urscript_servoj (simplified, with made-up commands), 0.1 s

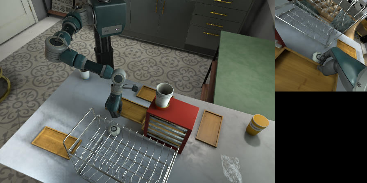R joints 90 33 -109 91 -116 77 -59, 600 -114 109, -4 23 -97, 60 -78 -21, 1, tips 14 38 124, 21 54 124, 9 55 124, -10 41 59, -20 38 54. Torso joints 784. Base. Camera 1197 -304 947, -62 30 -73, 40 92 5
servoj([1.5780, 0.5695, -1.9035, 1.5955, -2.0258, 1.3470, -1.0285])
rq_move(252)
set_thumb([0.014, 0.038, 0.124])
set_index([0.021, 0.054, 0.124])
set_middle([0.009, 0.055, 0.124])
set_ring([-0.010, 0.041, 0.059])
set_little([-0.020, 0.038, 0.054])
set_torso([0.784])
set_base([0.000, 0.000, 0.0000])

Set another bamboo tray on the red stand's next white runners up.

servoj([1.5698, 0.5190, -1.8914, 1.5214, -2.0092, 1.3451, -1.0507])
rq_move(255)
set_thumb([0.020, 0.072, 0.106])
set_index([0.020, 0.039, 0.118])
set_middle([0.005, 0.039, 0.115])
set_ring([-0.010, 0.041, 0.058])
set_little([-0.020, 0.038, 0.055])
set_base([0.000, 0.000, -0.0003])
